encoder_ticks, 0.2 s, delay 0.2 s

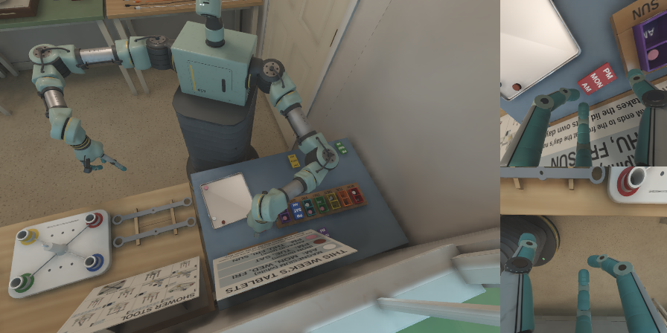R joints 97 65 -103 109 -120 99 -77, 443 -366 99, 0 0 -100, 1 -100 0, 62, tips 0 -85 146, 13 8 147, -14 8 147. L joints 69 46 -69 91 -144 119 124, 529 299 59, 0 0 -100, -53 85 0, 57, tips 0 79 147, 13 -8 146, -13 -8 146. Torso joints 316. Base. Camera 759 251 959, -47 -4 -88, -22 97 7
3148,2788,873,3292,684,3172,1173,62,0,-85,146,13,8,147,-14,8,147,2836,2576,1268,3089,407,3398,3454,57,0,79,147,13,-8,146,-13,-8,146,316,0,0,2048

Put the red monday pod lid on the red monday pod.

3148,2788,873,3292,684,3172,1173,61,0,-85,146,13,8,147,-14,8,147,2815,2557,1282,3065,391,3385,3511,57,0,79,147,13,-7,146,-13,-8,146,316,0,0,2048
